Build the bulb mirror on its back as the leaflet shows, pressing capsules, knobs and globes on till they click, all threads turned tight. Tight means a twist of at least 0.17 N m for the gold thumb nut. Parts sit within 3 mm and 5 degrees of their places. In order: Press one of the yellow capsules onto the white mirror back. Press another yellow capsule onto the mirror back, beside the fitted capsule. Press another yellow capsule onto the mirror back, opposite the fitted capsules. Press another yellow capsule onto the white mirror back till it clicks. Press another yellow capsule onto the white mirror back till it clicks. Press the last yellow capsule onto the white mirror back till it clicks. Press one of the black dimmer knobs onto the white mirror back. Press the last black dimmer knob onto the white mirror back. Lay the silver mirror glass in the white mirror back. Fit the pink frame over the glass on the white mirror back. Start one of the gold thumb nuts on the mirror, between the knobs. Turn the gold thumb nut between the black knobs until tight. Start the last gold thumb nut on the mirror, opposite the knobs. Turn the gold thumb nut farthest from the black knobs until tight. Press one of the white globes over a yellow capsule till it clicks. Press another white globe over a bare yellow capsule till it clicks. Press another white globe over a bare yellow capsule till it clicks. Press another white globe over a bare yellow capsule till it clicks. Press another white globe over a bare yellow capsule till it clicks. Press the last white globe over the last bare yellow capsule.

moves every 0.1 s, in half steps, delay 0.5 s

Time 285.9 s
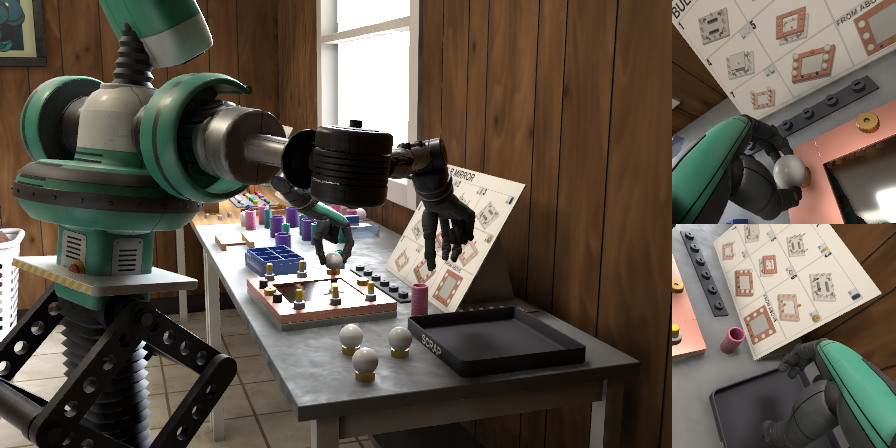C511 R546577573500600501555499583061t515509625i524585625m506585625r490540566l478539559e504523473 L497596656500600500412500452032t514479624i524431625m506432624r490457556l478458551e396529671

R451504595502484499500i500502500r500500501 L495460503t500502500i500498500m500498500
R449502595500486498500e546472587 L473450512t500505500i500494500m500494500r500501501l500501501
R449504595500486500500e539474595 L445448524500498502500t500509500i500489500m500489501r500501502l501503503
R449502595500486500500e532478594 L428446537500496500500t501509500i500489500m500488501r500502506l500501504
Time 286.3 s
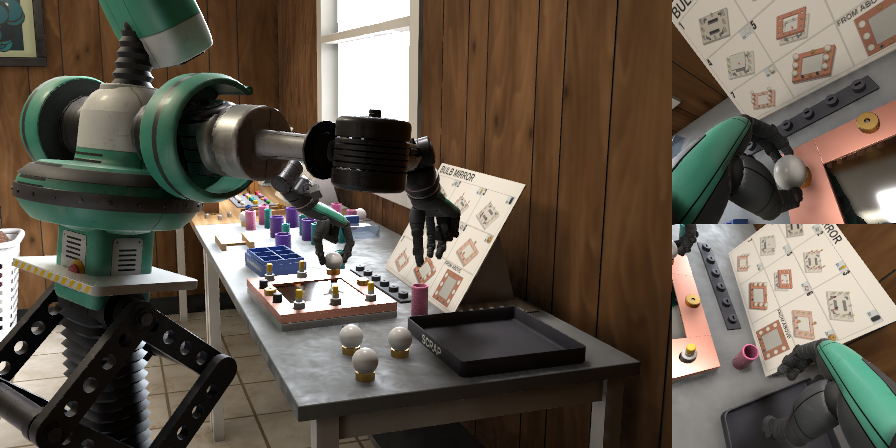C511 R538578588500600500548500588049t515516624i524580625m506580625r490540565l479539558e514519483 L497596656500600500412500452036t514481624i524430625m506430624r490457556l478458551e396529671

R449504595502486500500e524486600 L418450543500494500500r500501504l501502504
R449502595502484499500e516486598 L412460543500494502500r500501506l501501505e406476509
R452504590502484500500e509492594 L408472544r500501505l501501504e405478501
R460500575502488500500e502494579 L407480546500496502500i500499500r500501503
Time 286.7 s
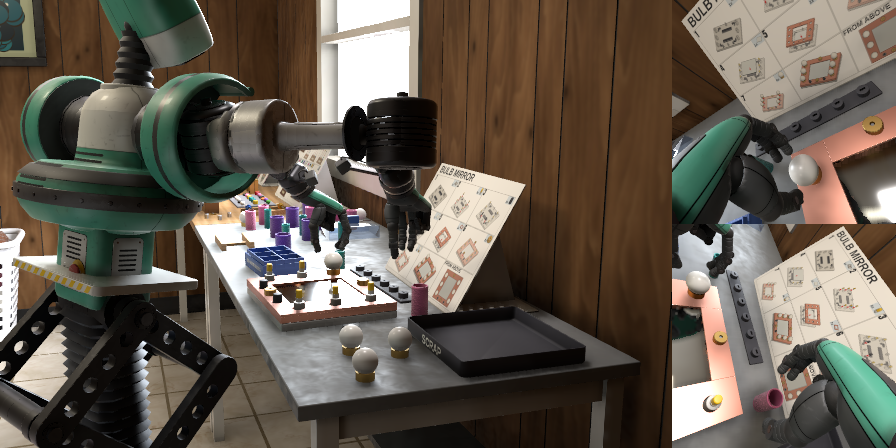C511 R527579611500600500537500593055t515512625i524582625m506582625r490540566l478539560e523513503 L490585660500600500413500451051t514487624i524421625m506422625r490458557l478460553e389525673

R468504556502492500500e499500559 L403494545500496502500t500499500r500500502l500500502
R484500531 L403496547500496502500t500499500r500500501
R496500509 L405498548500494500500
L405500546
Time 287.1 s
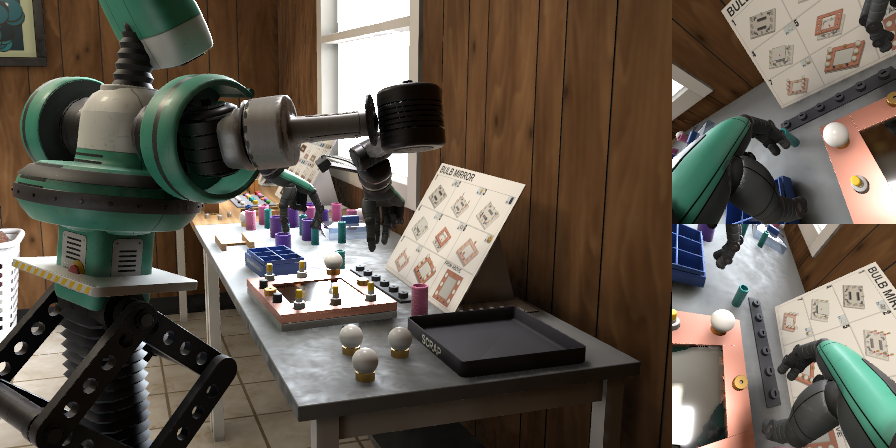C511 R517580628500600500527500596055t515512625i524582625m506582625r490540566l478539560e527510524 L474577668500600500414500449060t515492624i524416625m506416625r490459564l479461558e369519675

R500498498 L407500546500496502500
L405500548500496502500
L405500548500494502500
L405500548
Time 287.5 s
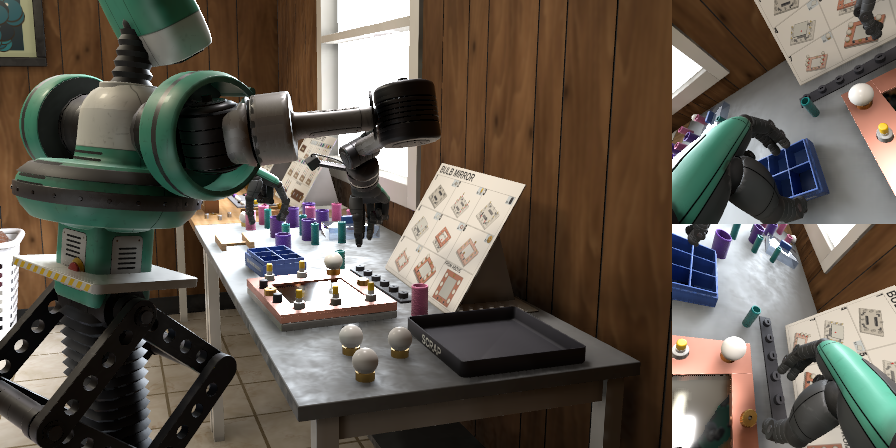C511 R513580636500600501523500597055t515512625i524582625m506582625r490540566l478539560e527510532 L453576678500600500416500445060t515491624i524416625m506416625r490460566l478461560e347519670

L409500545500496500500e439504447
L423498538500496500500e453504454
L444498528e468502468
L471496518500498500500e485498484
